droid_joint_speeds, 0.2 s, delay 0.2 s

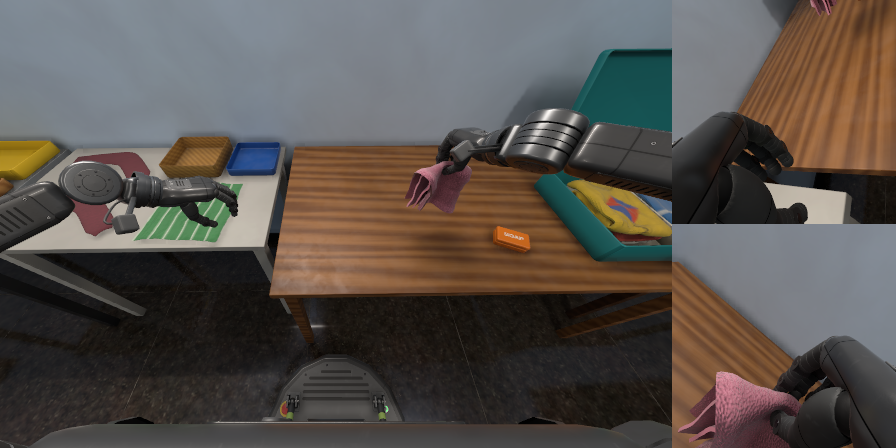R joints 121 64 -118 116 53 -47 62, 539 -258 252, 28 4 -96, 95 14 28, 7, tips 13 39 123, 21 60 125, 4 61 125, -13 57 122, -28 57 110. L joints 79 78 -81 110 111 -42 -35, 451 275 173, 12 -17 -98, -57 79 -21, 36, tips 15 -21 124, 21 -72 125, 4 -72 125, -13 -73 122, -28 -74 110. Torso joints 265. Base. Head 0 48. Camera 101 0 588, 62 0 -78, 0 -100 0

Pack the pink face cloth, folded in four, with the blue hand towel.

[-0.05, 0.03, 0.03, -0.03, -0.17, -0.11, 0.18, 1.00, 0.000, 0.000, 0.000, 0.000, 0.000, 0.000, 0.000, 0.000, 0.000, 0.000, 0.000, 0.000, 0.000, 0.000, 0.000, 0.00, 0.00, 0.00, 0.00, 0.00, 0.00, 0.00, 0.63, 0.000, 0.000, 0.000, 0.000, 0.000, 0.000, 0.000, 0.000, 0.000, 0.000, 0.000, 0.000, 0.000, 0.000, 0.000, 0.000, 0.000, 0.000, 0.00, 0.00, 0.00]
